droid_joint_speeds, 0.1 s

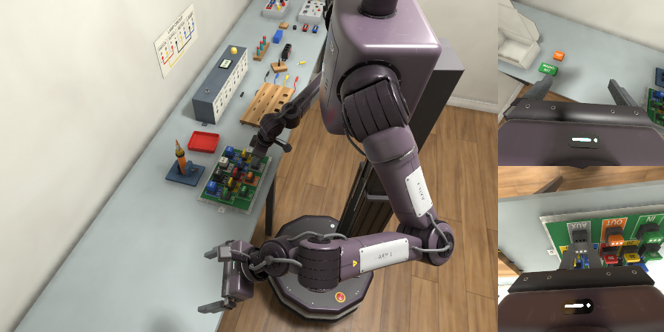R joints -14 28 -45 107 19 -69 49, 324 -126 59, 28 -7 -96, 27 96 1, 23. L joints -34 25 53 126 -65 -26 -121, 397 456 322, 75 2 -66, 4 -100 1, 110. Torso joints 919. Base. Camera 269 721 1051, 6 -63 -77, -100 -6 -3

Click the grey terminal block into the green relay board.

[-0.03, 0.01, 0.04, 0.03, -0.02, 0.00, -0.01, 0.89, 0.00, 0.00, 0.00, 0.00, 0.00, 0.00, 0.00, 0.00, 0.000, 0.000, 0.000, 0.00]
